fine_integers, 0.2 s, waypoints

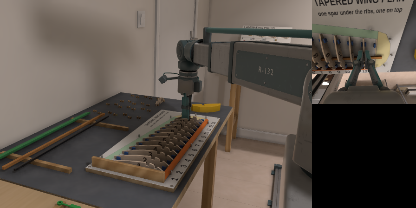R 470 -510 39, 0 0 -100, 0 -100 0, 3. Camera 171 502 397, 36 -89 -29, -92 -39 2
47016,-50977,3913,-31410,-38,24,320

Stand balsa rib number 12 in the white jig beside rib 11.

47015,-50976,3516,-31404,-35,7,1317
